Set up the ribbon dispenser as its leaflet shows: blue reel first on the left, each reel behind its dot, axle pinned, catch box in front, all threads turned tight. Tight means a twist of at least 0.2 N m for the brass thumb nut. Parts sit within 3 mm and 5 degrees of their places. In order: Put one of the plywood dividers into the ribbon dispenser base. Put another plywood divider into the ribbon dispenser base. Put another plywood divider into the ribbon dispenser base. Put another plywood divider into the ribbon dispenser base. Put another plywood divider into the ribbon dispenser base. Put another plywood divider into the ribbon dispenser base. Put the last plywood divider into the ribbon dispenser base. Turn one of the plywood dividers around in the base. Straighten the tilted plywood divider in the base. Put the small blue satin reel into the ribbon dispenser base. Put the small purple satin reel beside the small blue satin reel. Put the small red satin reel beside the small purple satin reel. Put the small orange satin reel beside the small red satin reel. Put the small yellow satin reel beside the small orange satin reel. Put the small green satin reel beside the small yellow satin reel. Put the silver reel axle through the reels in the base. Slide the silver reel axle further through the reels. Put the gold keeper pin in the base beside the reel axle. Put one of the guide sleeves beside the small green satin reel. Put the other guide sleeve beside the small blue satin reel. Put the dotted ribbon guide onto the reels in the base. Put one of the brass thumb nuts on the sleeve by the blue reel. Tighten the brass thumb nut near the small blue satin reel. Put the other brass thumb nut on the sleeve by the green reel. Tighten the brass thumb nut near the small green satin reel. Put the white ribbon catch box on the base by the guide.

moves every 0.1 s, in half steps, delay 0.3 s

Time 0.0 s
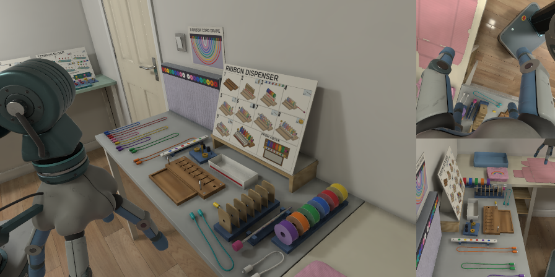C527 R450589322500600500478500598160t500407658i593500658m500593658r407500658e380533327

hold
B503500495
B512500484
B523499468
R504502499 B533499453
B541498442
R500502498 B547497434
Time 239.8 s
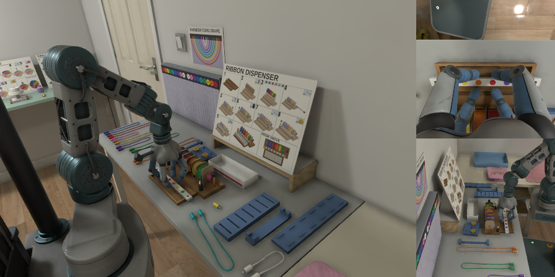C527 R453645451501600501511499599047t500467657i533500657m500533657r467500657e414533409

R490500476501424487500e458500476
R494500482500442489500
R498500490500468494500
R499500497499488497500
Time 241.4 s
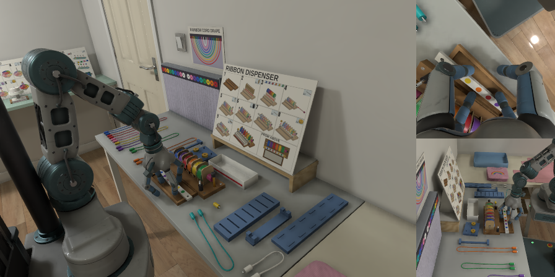C527 R451650444510599507439500580070t500455657i545500657m500545657r455500657e407534405

Rt500511500m500489500r511500500
Rt500511500i488500500m500489500r511500500
Rt500499500i499500500m500499500r501500500
Rt500500499i497500498m500497498r505500498
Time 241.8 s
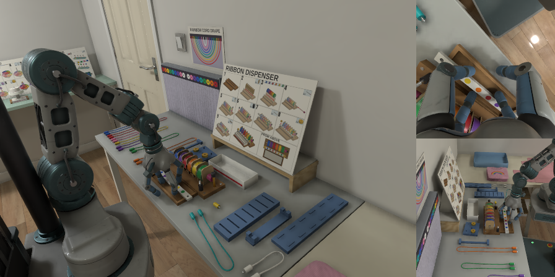C527 R451650444510599507439500580057t500462657i538500657m500539657r461500657e407534405

Rt500500499i498500498m500497498
Rt500506499i493500498m500493498r510500497
Rt500505499
hold
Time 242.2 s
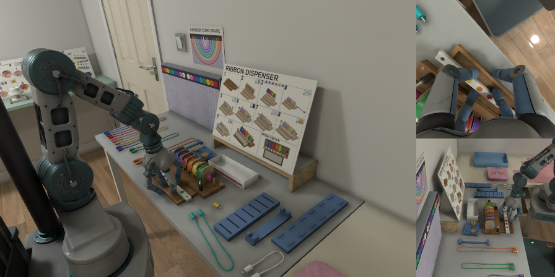C527 R451650444510599507440500580048t500466657i532500657m500533657r464500657e407534405

hold
R500482500
R504462502503500499500
R516450513505500493500
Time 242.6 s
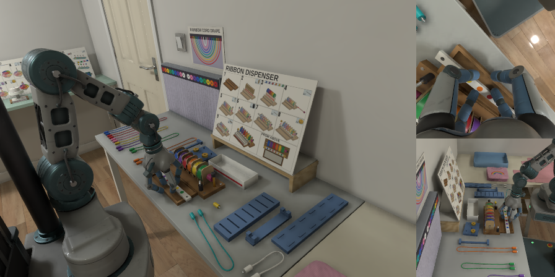C527 R451650444510599507439500580040t500470656i527500656m500529656r465500657e407534405

R533448525509502489500
R545450534511502485500
R545458532511500483500
R534482523509500489500
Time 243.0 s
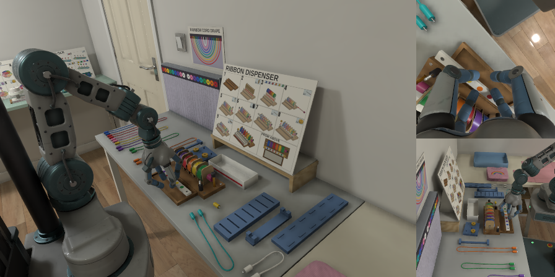C527 R453642446513599510440500580039t500470656i526500655m500528656r465500657e402533401

R518504514505500493500
R507510505
R502504501501500498500
hold
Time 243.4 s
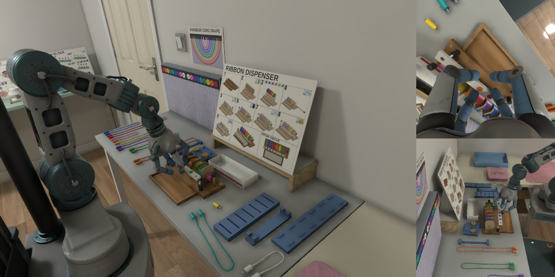C527 R461636452522596516440500580039t500470656i526500655m500528656r465500657e403533401

hold
hold
R501508503
R503514503
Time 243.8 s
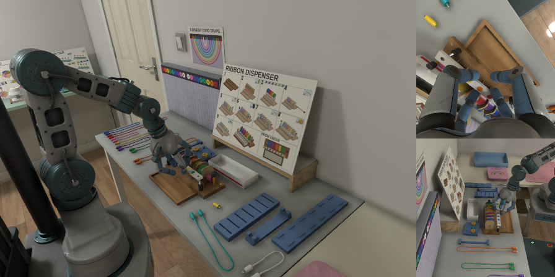C527 R462636452523596517440500580039t500470656i526500655m500528656r465500657e403533402

R503516503
R502512501
R500510500
R500508500
hold
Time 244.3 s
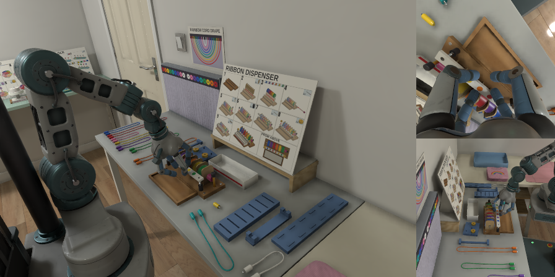C527 R462639453523596517440501580039t500470656i526500655m500528656r465500657e405533404

hold
hold
hold
hold
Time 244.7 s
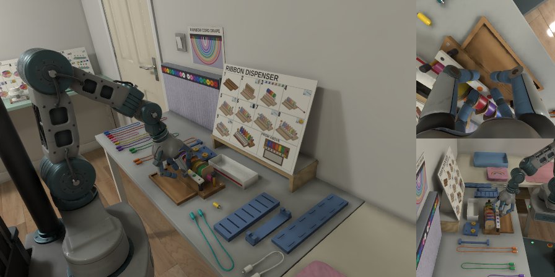C527 R462640453523596517440500580039t500470656i526500655m500528656r465500657e405533404

R499502497508502490500t500501500i501500500m500499500r507500498
R497504497514502482500t500496501i506500501m500504501r502500499
R495504496516500478500t500492501i511500502m500509501r497500500
R496504498515500480500t500491501i512500502m500511502r496500500
R496504498510500487500t500492501m500510501r496500500
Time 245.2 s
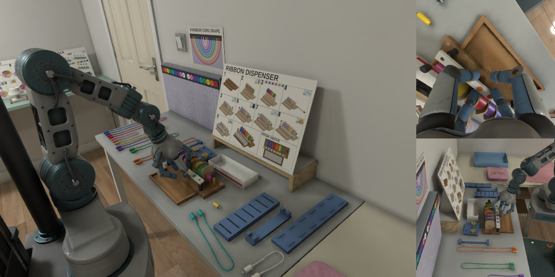C527 R462641453529593521441500581040t500470656i527500655m500529656r465500657e403533402

R497502497505500493500t500497500m500508501
R492502492498500504500t500499500r499500500
R486502488491500511500m500501500
R485502489488500514500i501500500m500499500
